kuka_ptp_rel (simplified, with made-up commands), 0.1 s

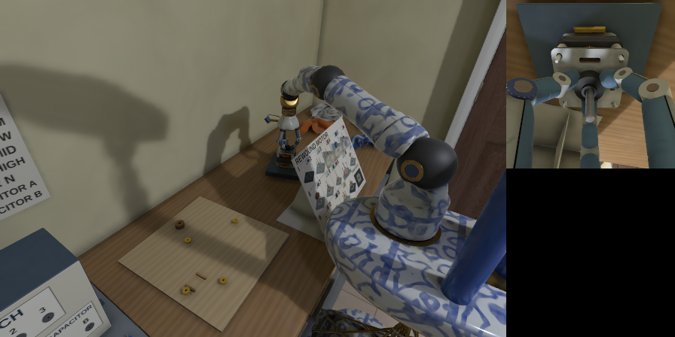R joints 22 68 -27 52 27 65 56, 581 -346 111, -1 -1 -100, -19 -98 1, 26, tips 0 -22 146, 17 9 146, -19 9 146. Torso joints 590. Base. Camera 65 635 681, 49 -69 -53, -82 -58 0

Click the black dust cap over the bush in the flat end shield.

PTP_REL {A1 0.03, A2 0.14, A3 0.03, A4 -0.07, A5 0.02, A6 -0.07, A7 0.01}
GRIP(10.5)
